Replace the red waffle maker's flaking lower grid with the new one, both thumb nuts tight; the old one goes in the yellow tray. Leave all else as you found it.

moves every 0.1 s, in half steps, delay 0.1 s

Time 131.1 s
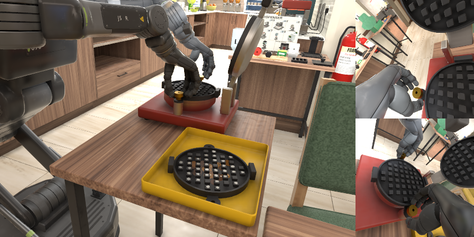C524 R506561435500600499581501559031t515524624i521569625m504570625r488570622l472572610e435508362 L526561483500600500405500469031t515477624i521430625m504431625r487430621l472428609e485508555

R498498500502418500500m500495500r500495500 L496498499502418502500t500496500i500505500l500505500e530488428
R498498500502422498500t499504500i500496500m500495500r500495500l501494500e521566532 L496500499502422502500t500496501i500505500m500504501r500505500l500505500e523468431
R496498499502434498500t499500500i499500500m500499500r500495500e522564538 L496498499502434500500t500501500i500505500m500504500r500504500l500504500e516460442
R496500497500454500500t500512497i499495499m500498499r500496500l500496500 L496498499502454500500t501495499i499503499m501500500r500505500l500505500e509464455
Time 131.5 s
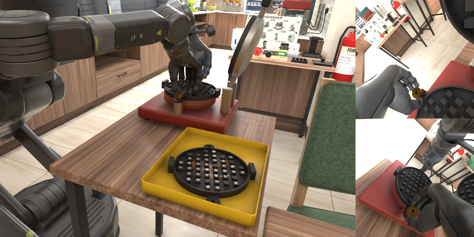C524 R506561435500600500537500593022t515527625i521566625m504563626r488564622l472566610e437518365 L526561483500600500437500422023t515473625i521435626m504435625r487436621l472434609e491505541

R498498500500492500500t502523492i499489496m500495497 L496496499500494502500t502483494i499508497m501502498e499462484
R496498499500532500500t503529488i500484494m500492496 L496496499500532502500t503472490i499514495m500505497e490466515
R496496499498562500500i500485495m500493497 L496496501500562500500t503472489i499516494m500507497
R498496500498578500500t502523492i499486496r500498500l500499500 L498496502500578500500i499518494m500508498r500501500l500501500
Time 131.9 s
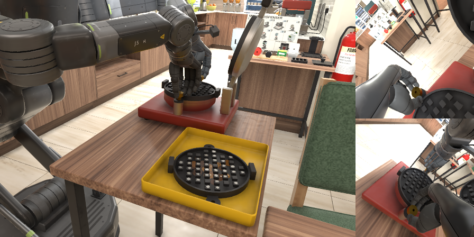C524 R506561435499600500540500592018t515531623i521565625m504563625r488561622l472563610e438521366 L526561483499600500435500424018t516470623i521436625m504436624r487440621l472438609e491497538

R500496502500584498500t503523491i499485495m501492497 L498496502500584500500r500502500
R500496500500584498500t503526490i499483495m501491497e494454489 L500496502500584500500l500501500
R500496500500582500500t503527489 L500496502500584500500t500474490i499519493
R500498500500588500500 L500496502500588500500
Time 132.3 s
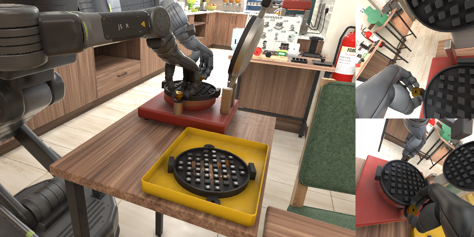C524 R506561435500600500584500554018t515531624i522565625m504563625r488559622l472562610e435515361 L526561483499600501403499474018t517469623i521436625m504437625r487441621l472439609e486498551

R500498500500594500500 L500496502498594498500
R500498500500596500500e532482550 L500496502498596498500t500476491i499517494
R500498498500592500500t503526490i498485495 L500496502500590500500t500477492i499516495
R500498498498586500500 L500496500500586500500t500478492m501506497
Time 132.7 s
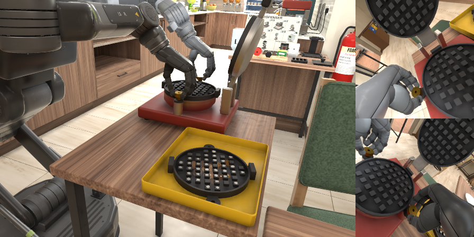C524 R506561435500600501599500490018t514531624i522564625m504563625r488559622l472562610e439510367 L526561483500600501408499540018t516469624i522436625m504437625r487442621l472439609e477502566

R501498496498582502500t504524491i499486495m500492497e536494569 L500496500498582500500
R499498496500582502500 L500496500498580500500t500479493i498515495
R499498496500580502500i499487496m500493498 L500496500498580498500
R499498496500582502500t504524491m501494498 L500496500498584498500
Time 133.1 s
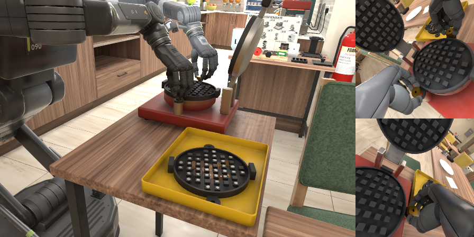C524 R506561436501600501577500436018t515530624i521564625m504563625r488559622l472562610e446509380 L526561483499600501446499584018t515470624i521436626m504437625r487442621l472439609e474505570

R499498496498586502500i499488496e524506579 L500496500500586500500i499514496e524530476
R496498497498586502500t503518494i500491497m501495498e519490580 L500496500500586500500t499484495i500511497m500505499e532542465
R496498497500574502500t501506498i500497499m500498499 L500496498498574500500t500494499i500504499m500502500
R497498495500556502500t500499500i500501500m499500500r500501500l500501500e508498550 L500498498498556500500t500501500i499500500m500499500r500499500l500499500
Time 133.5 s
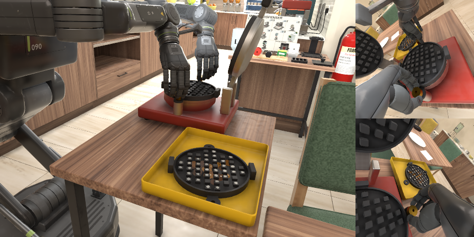C524 R506561436501600500527499404019t515530624i521565625m504563625r488559622l472562610e451509395 L526561483500600500503500600019t516470624i522436626m504437625r487442621l472439609e478510566

R496498497500530502500t500499500m499501500r500502500l500502500 L498496498500530500500t500501500i499499500r500498500l500498500
Rt500499500i500502500m500502500r500503500l500503500 Lt499501500i500498500m500498500r500497500l500497500
R496498499t501499500i500503500m500503500r500503500l500503500 Lt499501500i500497500m500497500r500497500l500497500
Rt501496500i500505500m500506500r500506500l500506500 L498498500t499504500i500495500m500495500r500494500l500494500
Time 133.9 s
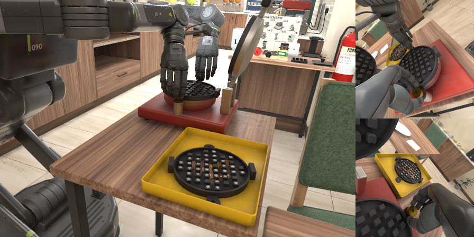C524 R506561435500600499508499400024t514527624i521566625m504564625r488561622l472564610e452509402 L526561483500600500522501598024t517473625i521434626m504435625r487439621l472437609e481512561

Rt501496500r500508500l500508500 Lt498504499i500497499r500491500l500491500
Rt500498500i500501500r500507500
L498498500t499501500
Rm501500500
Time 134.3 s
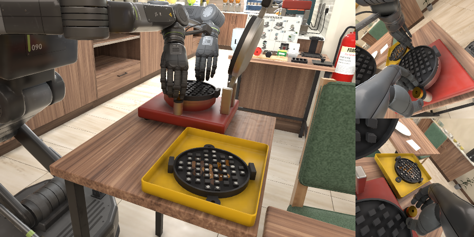C524 R506561435500600500508500400032t515523624i521570625m503570625r488570622l472572610e452509402 L526561483500600500522500598031t515477624i521430625m504431625r487430621l472428609e481512561

L498498500
Lt500499500
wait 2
R496498497500482500500 L498498500500482498500
R498498498500460500500 L498498500500460498500
R496496497502438500500 L496496499500436500500
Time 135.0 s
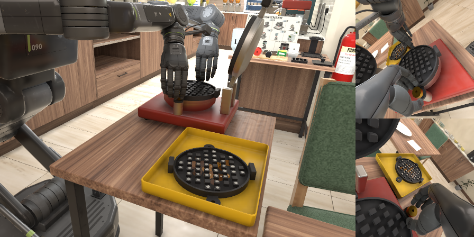C524 R506561435500600500513500401031t515523624i521570625m504570625r488570622l472573610e452509401 L526561483500600500517500598031t515476624i521430625m504431625r487430621l472427609e481512562

R496496499502422498500e484482435 L496496499500420500500
R496498497500414498500 L498496500500414500500i500501500
R498498500500416500500 L498496498500416500500
R498498500500418500500e474490433 L498498498500418500500
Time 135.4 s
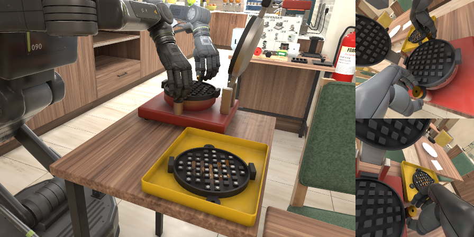C524 R506561435500600500562500421031t515523624i521570625m504570625r488570622l472573610e448506387 L526561484500600501465499594031t515476624i521430625m504431625r487430621l472427609e475511570

R498496500502416500500 L496498497500416500500
R498496498502416500500 L498496500500414498500
R498498498502414500500e466504438 L498496498500410498500
R498498498502410498500 L498498498500408500500
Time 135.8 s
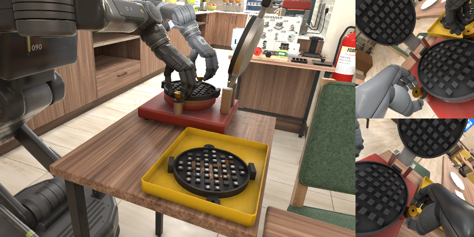C524 R506561435499600500596501471031t515523624i521570625m504570625r488570622l472573610e442505373 L526561484500600501418499557031t515476624i521430625m504431625r487430621l472427609e475510570

R496498499502406498500e468504450 L498498500500406500500
R498500498502410500500 L498500500502408500500
R500496498502416500500 L498498498502414500500
R500496498502420500500t500501500m500499500r500499500l500499500 L498498500502418500500m500501500r500501500l501502500e540492429
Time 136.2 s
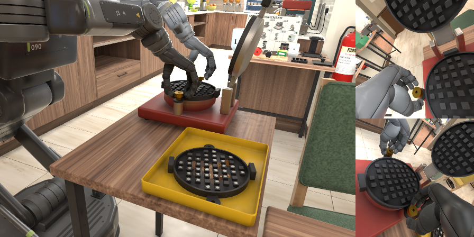C524 R506561435500600499593501537031t515523624i521570625m504570625r488570622l472573610e436506363 L526561483500600500400500494031t515476624i521430625m504431625r487430621l472427609e482509559

R498496500502420498500t500505500i500496500m500495500r500495500l500495500 L498496500502420500500t500496500i500504500m500504500r500505500l500505500
R498498500502420498500 L498496500502420500500m500504500l500505500e532492428
R498498500500420498500t500504500i500496500m500495500r500495500l501494500e520564530 L496500497502420502500t501496500i500504500m500505500r500505500l500505500e526476429
R498498500500430500500t500504500i500496500m500495500r500495500l501495500e524564540 L496498499502430502500t500501500i500504500m500505500r500504500l500504500e516462438
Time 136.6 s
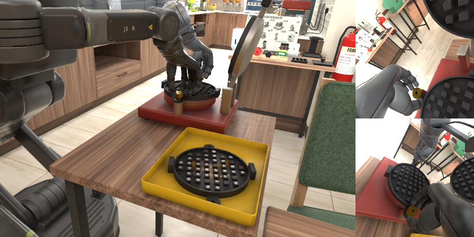C524 R506561435500600500557500582024t515527624i521567625m504566625r488567622l472569610e436513362 L526561483500600500421500439026t515474624i521433625m504434625r487434621l472432609e490507545

R496498499500446500500t500504499i500498500m500499500 L498498500502446502500i500504500r500503500e510462451
R496498499500486500500t501516495i499493498m500498498r500497500 L498498500502486500500t501496499i500501500m500500499r500504500l500504500e499458480
R496498499500526500500t502526490i499487495m500495497 L496496499500524500500t502483496i499506498m500502499
R496498499500558500500t502529489i499486495m500493497 L494496499500556500500t503472491i499512496m500506498e484478538
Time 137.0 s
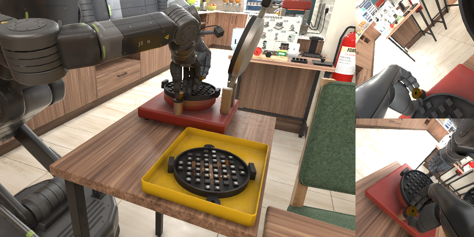C524 R506561435500600500526500597020t516529624i521565625m504563625r488562622l473564610e439522368 L527561483500600500447500415022t514474624i521436625m504437625r487438622l472436609e492499536

R498498500498574500500i499484495m500491497r500499500l500498500 L498496502500574500500t503471489i499515494m500508497
R500498500498582500500t504527490 L498496502500584500500t501472489i499517494m501510496
R500498500500584498500r500499500e494462485 L500498502500584500500i499518494r500502500l500502500
R500498500500584498500 L500496502500584500500
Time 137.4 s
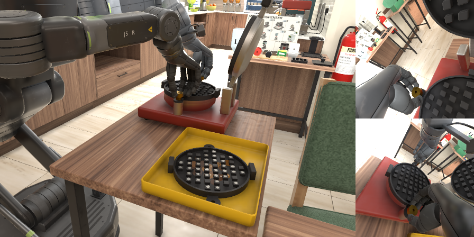C524 R505561435499600500568501573018t515532624i521565625m503564625r488560622l473562610e435517362 L526561483500600500413500451018t517469624i521436625m503438625r487440621l472438609e487497547

R500498498500586500500 L500496502500586500500i500518494
R500498498500592502500 L500496502500592500500t499473490i500517494
R500498498500596500500e531482548 L500498502500596498500t499475490i500516494m500509497
R500498498500594500500t502525490m501492497 L500498502498594498500t499476491i499515495m500508497
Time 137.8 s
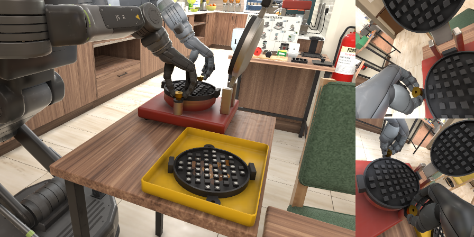C524 R505561435500600500598500519018t515531624i521565625m503563625r488560622l473562610e437511364 L526561483499600501401499511018t517470624i521436625m504438625r487442621l472440609e480501562

R500498498500588500500 L500498502500586500500t499478492i499514495
R501498496498584500500t502524490i500485495m501493497e536494567 L500498502500582500500t499480493i499513496m501507497
R499498496498580502500 L500498502500580500500t498481494e492504509
R499498496500578502500i499486496 L502496502498578500500
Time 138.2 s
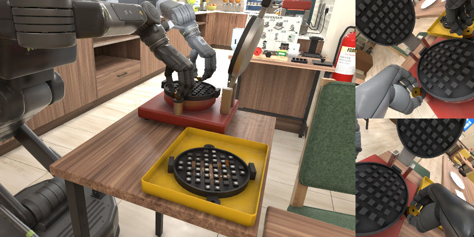C524 R506561435501600501590500456018t515530624i521564625m504563625r488560622l473562610e444509376 L526561483500600501427499569018t516470624i522436625m503438625r487442621l472440609e474504570

R499498496500578502500t503527489i498486495 L502496500498578500500i499513496
R499498496500582502500t503528489 L500498500498582500500i499512496e519534483
R496498497498588502500t503526491i499487496e521496580 L500498500500586500500t498483495i499510497m500506498e529548470
R496498497500578502500t501512497i500494498m500497499e515488571 L500498500500578500500t499492498i499504499m500503499
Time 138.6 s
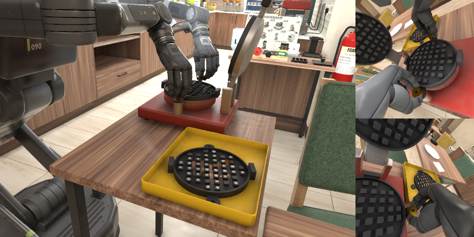C524 R506561436501600501552500415018t514530624i521564625m504563625r488560622l473562610e449511390 L526561483500600500476500597018t515470624i522436625m504437625r487442621l472440609e476507568

R496498497500560502500t500499500i501500500m500501500 L500498500498562500500t501500500i500499500m501500500
R496498497500524502500i500501500r500501500l500501500 L498498500500524500500t500501500m500499500r500499500l500499500
R496498497500482502500t501499500i500502500m500502500r500502500l500502500e498490489 L498498500500482500500t499502500i500499500m500498500r500498500l500498500
R496498497500446500500t501499500i500503500m500502500r500503500l500503500 L498498500500448498500t499502500i500498500m500498500r500497500l500497500
